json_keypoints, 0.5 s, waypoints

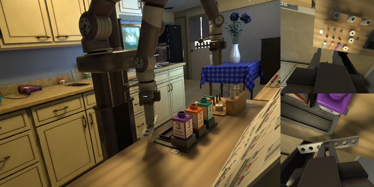R 270 -152 82, 0 -1 -100, 52 -86 1, 15. L 313 405 228, 1 0 -100, 2 -100 0, 40. Base. Camera 715 -634 347, -69 69 -23, 72 68 -11
{"right": {"points": [270.1, -149.8, 202.5, 260.6, -136.5, 82.3, 278.8, -166.5, 82.7]}, "left": {"points": [312.0, 405.0, 347.5, 313.1, 374.5, 227.6, 312.1, 434.5, 227.4]}, "base": [0.0, 0.0, 0.000]}

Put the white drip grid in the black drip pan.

{"right": {"points": [320.3, -63.4, 203.0, 316.9, -49.2, 82.9, 322.3, -78.9, 83.1]}, "left": {"points": [311.7, 405.4, 347.5, 312.9, 374.8, 227.6, 311.8, 434.8, 227.3]}}
